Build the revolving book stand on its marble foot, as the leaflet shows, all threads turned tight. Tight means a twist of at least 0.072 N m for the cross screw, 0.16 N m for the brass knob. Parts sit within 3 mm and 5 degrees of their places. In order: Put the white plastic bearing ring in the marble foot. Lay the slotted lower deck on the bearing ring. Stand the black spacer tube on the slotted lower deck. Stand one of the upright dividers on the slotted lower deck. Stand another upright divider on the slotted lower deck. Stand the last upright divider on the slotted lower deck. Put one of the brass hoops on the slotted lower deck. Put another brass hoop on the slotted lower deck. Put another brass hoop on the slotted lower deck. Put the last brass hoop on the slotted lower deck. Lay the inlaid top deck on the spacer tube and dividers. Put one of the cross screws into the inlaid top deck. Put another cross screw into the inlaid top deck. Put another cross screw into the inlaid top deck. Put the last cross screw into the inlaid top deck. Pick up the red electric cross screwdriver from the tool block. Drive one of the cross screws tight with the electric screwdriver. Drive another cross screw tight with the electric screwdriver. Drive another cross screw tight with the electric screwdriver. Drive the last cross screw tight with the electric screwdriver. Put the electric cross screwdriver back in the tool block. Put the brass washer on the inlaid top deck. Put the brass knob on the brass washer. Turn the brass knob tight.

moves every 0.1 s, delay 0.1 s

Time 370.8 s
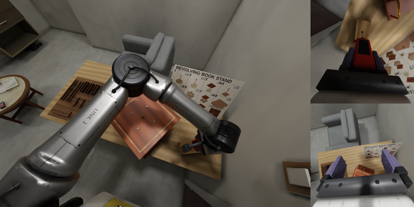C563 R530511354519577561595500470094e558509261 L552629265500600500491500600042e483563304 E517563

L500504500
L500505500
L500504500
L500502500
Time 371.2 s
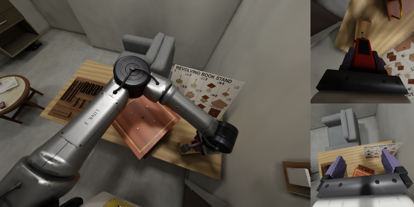C563 R530511354519577561595500470094e558509261 L552632265500600500491500600042e483564304 E517563

hold
hold
L500501500
L500510500
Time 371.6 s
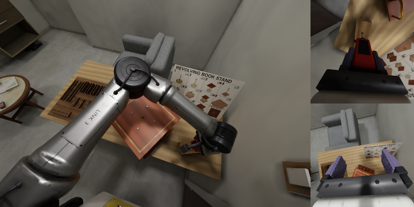C563 R530511354519577561595500470094e558509261 L552632265500600500491500600042e483564304 E517563

L500520500
L500523500
L499522500
L500518500
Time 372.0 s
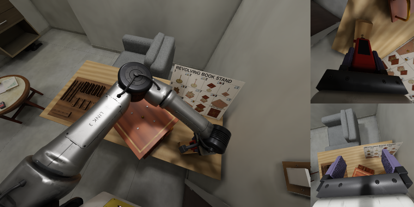C563 R530510354519577561595500470094e558509261 L552642265500600500491500600042e484570303 E517563

L500513500
L500507500
hold
hold
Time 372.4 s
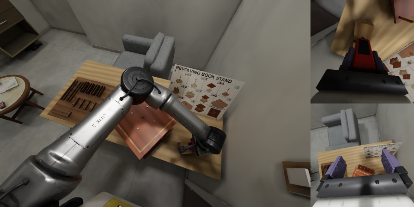C563 R530511354519577561595500470094e558509261 L552646265500600500491500600042e485573303 E517563

hold
L500500500500500500516
hold
L500499500
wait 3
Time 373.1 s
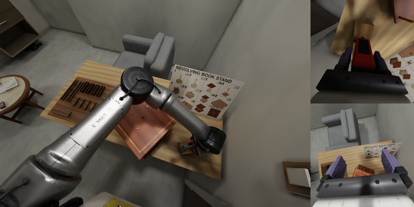C563 R530511354519577561595500470094e558509261 L552646265500600500491500600058e485573303 E517563

hold
hold
hold
hold
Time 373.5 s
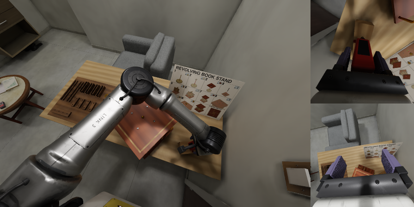C563 R530511354519577561595500470094e558509261 L552646265500600500491500600058e485573303 E517563

L500486500
L500470500
L498457502
L494452505500501500484
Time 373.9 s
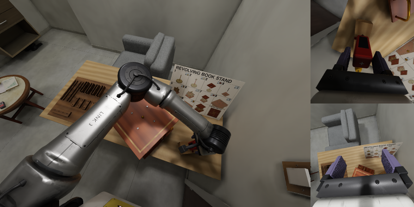C563 R530511354519577561595500470094e558509261 L551635265500600500490500600058e483566304 E517563

L483452513500503501500
L470457523499504501500
L459468531499504500500
L452477535500505500500e444480517
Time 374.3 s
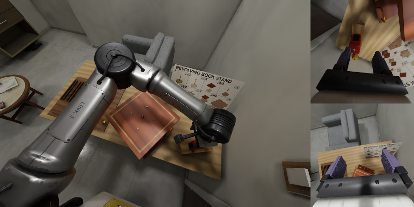C563 R530510354519577561595500470094e558509261 L540616274500600500496500600048e468555310 E517563

L450484536500505501500e439485515
L449487537500504501500
L448491537500504501500
L447493537500505501500
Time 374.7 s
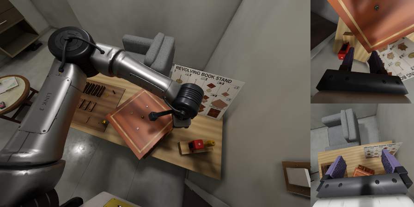C563 R530511354519577561595500470094e558509261 L518610289500600500502500600042e441550315 E517563

L446496538500505500500
L447499537500505500500
L447503536500505501500e442502490
L447506535500505501500
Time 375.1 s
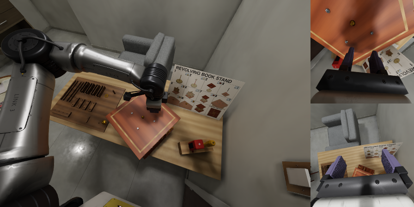C563 R530511354519577561595500470094e558509261 L495610305500600500510500599042e414551313 E517563

L446509535500505501500
L447512534500505500500
L448515533500505500500
L448518533500505501500e460509480
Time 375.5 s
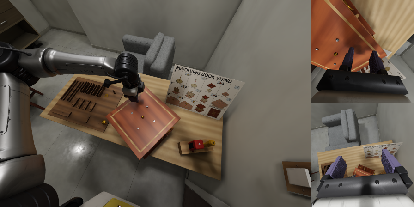C563 R530511354519577561595500470094e558509261 L471614320500600499518500598042e392557305 E517563

L449522533500506501500
L450524532501506500500
L451527529501505500500
L451529529500504500500
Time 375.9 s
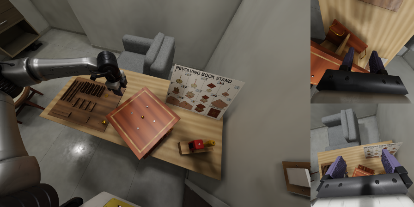C563 R530511354519577561595500470094e558509261 L449625334500600500526500596042e378562297 E517563

L452532529500504500500
L454533528501505500500e489510491
L455536527501505500500e494508495
L456537527500505500500e499512499
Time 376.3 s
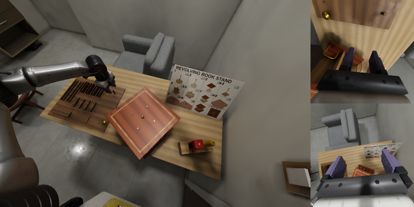C563 R530511354519577561595500470094e559509261 L429640347500600500533500594042e373567293 E517563

L457539526500504501500
L459541525501504500500
L462544523501504500500
L467546521500505500500
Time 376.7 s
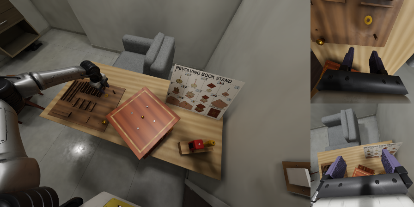C563 R530511354519577561595500470094e558509261 L410658357500600499539501592042e375575294 E517563

L476545516500505500500
L485540511501504500500
L492531506501503500500
L497522504501502500500
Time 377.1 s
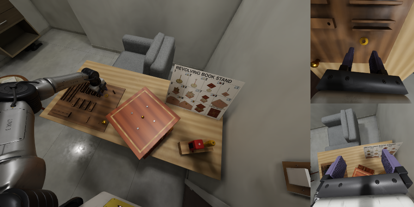C563 R530511354519577561595500470094e558509261 L401675362500600499545501589042e381585297 E517563

L500511502
L501503501
hold
hold
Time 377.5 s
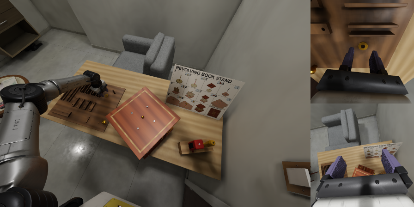C563 R530511354519577561595500470094e558509261 L401677363500600500545500589042e382586297 E517563

hold
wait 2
L500509501
L501517502
L501519501
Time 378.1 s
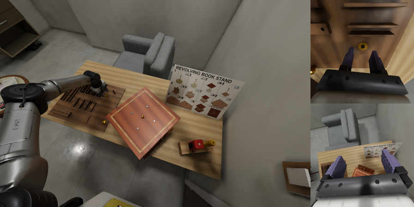C563 R530511354519577561595500470094e558509261 L401680363500600500545500589042e384589298 E517563

L500516500
L499514500
L500512500
L501507500
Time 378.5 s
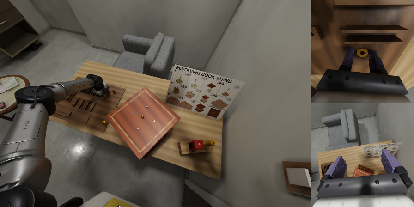C563 R530511354519577561595500470094e558509261 L401687363500600500545500589042e388593299 E517563

hold
hold
L499501500500501500460
L500500500500501500460
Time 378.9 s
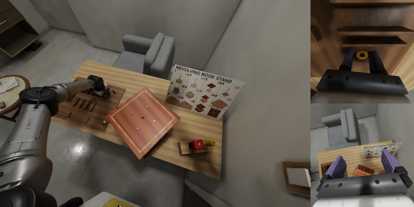C563 R530511354519577561595500470094e558509261 L401688363500600500546500589042e388594299 E517563

L500500500500500500460
hold
L500500500500500500461
hold
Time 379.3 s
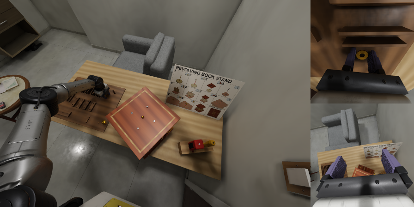C563 R530511354519577561595500470094e558509261 L402688363500600500546500589029e388594299 E517563

hold
hold
L500487500500501500500
L502472498500504500500
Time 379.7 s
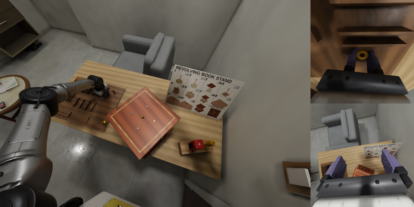C563 R531511354519577561595500470094e558509261 L402686363500600500547500589028e387592298 E517563

L508457494500512500500e480467496
L516450488499519500500e478465493
L524450482499522500500
L530454476499523500500
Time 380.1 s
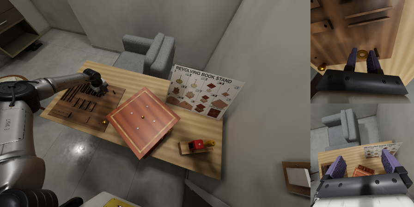C563 R530511354519577561595500470094e559509261 L408666358500600500567500575028e377579295 E517563

L534457473499523500500
L536458472499522500500
L537458472500522499500
L536459471500523499500
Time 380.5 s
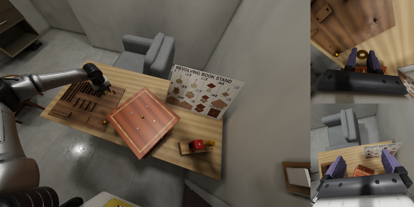C563 R530511354519577561595500470094e558509261 L423647346500600501587500549028e371571291 E517563

L537460470499523500500e498483500
L538461470499523500500
L539462470499523500500
L539465468499523500500
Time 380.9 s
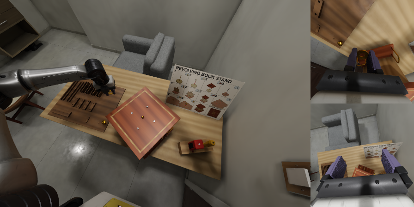C563 R530511354519577561595500470094e559509261 L439631333500600501599500516028e372565291 E517563

L541466467499524500500
L542469466499525500500
L543472464499526500500e523483517
L544475463500527500500
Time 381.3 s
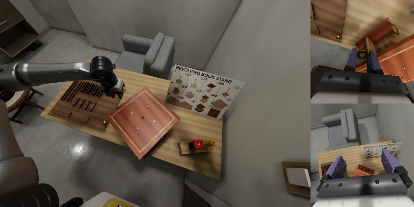C563 R530511354519577561595500470094e558509261 L457617319500600500598500479028e379559297 E517563

L544478463500528500500
L544481463499529500500
L542486465499529500500
L539491467499528500500e541490519
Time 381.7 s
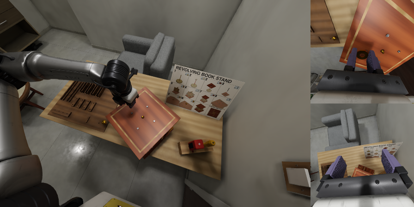C563 R530511354519577561595500470094e558509261 L475609303500600500580500441028e394553306 E517563

L531501473499525500500e536494515
L522509481500521500500
L512515489500515500500
L506515495500510499500
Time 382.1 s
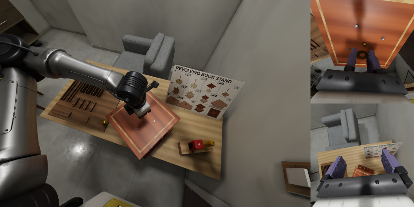C563 R530511354519577561595500470094e559509261 L485612294499600500558501418028e406553311 E517563

L502510498
L500503500500501500500
hold
hold
hold
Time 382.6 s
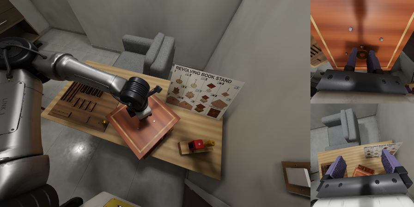C563 R530511354519577561595500470094e559509261 L486614294500600500554500416028e407555311 E517563

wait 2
L500507500
L499514500
L499515499
L499512499
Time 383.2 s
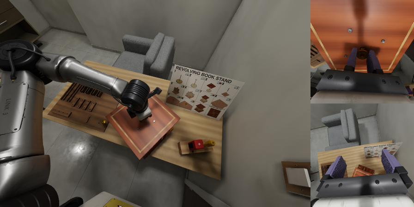C563 R530511354519577561595500470094e559509261 L485619294500600500554500416028e407558312 E517563

L500511500
L500510500
L500506500
L500502500
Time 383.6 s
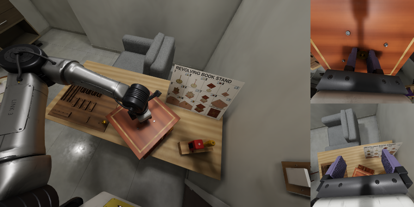C563 R530511354519577561595500470094e559509261 L485623294500600500554500416028e407560312 E517563

hold
hold
L500500500500500500510
L500500500500500500508
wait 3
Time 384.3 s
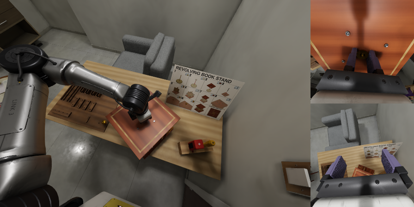C563 R530511354519577561595500470094e559509261 L485623294500600500554500416036e407560312 E517563

hold
hold
hold
L500487500500499500500
L499472500500497500509
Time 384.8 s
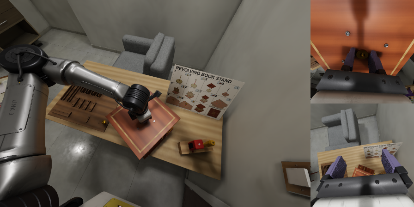C563 R530511354519577561595500470094e559509261 L485621293500600500555500416036e407559312 E517563

L496462501500487500500e491476495
L492462500500477500500e490473492
L490469500500472500500
L488479500499471500500
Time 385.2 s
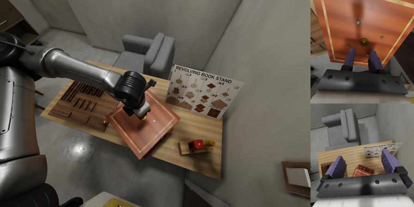C563 R530511354519577561595500470094e558509261 L482605294500600500577500436043e403549309 E517563

L486486500499470500500
L485492500500470500500
L484496500500471500500
L484499501500471500500e483497491
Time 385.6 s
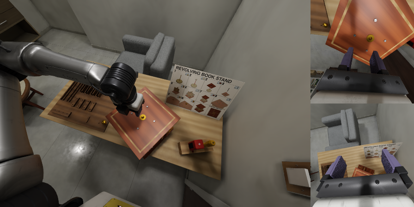C563 R530511354519577561595500470094e558509261 L476601294500600500597500476045e395548305 E517563

L484500501500471501500e484496491
L484500501500471500500e483499490
L483500501500471500500e482503490
L483500502500471500500e482503490
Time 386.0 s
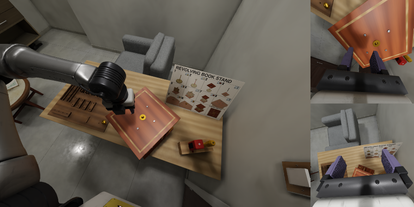C563 R530511354519577561595500470094e558508261 L469601294500600500598500520045e388547301 E517563

L483501502500471500500e484502489
L483502502500471500500e483502488
L482502503500471500500e483502487
L482503503500471500500
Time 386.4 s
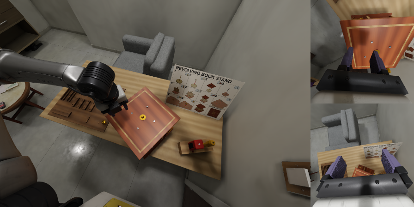C563 R530511354519577561595500470094e558509261 L461602295500600500580500560045e380548296 E517563

L482503504500471500500
L482504504500471501500
L482505505500471501500
L482506505500471500500
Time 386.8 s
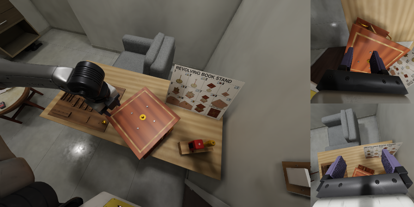C563 R530511354519577561595500470094e558509261 L453603297500600500547500589045e372551290 E517563

L481506506500471500500
L480507506500471500500
L481508507500471500500e484505484
L481510507500471500500
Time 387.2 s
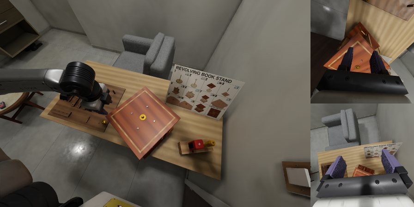C563 R530511354519577561595500470094e558509261 L445606300500600500504500600045e365555283 E517563

L481511507500471500500
L481514506500471500500
L482516505500471500500
L483517504500471501500
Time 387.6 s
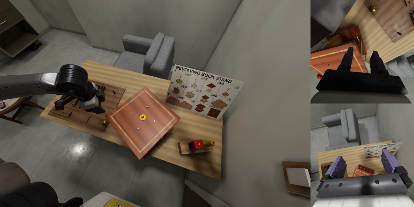C563 R530511354519577561595500470094e558509261 L437612302500600500461501592045e359559277 E517563

L484519504500471501500
L484520504500471500500
L484522503501471500500
L484523502501471500500
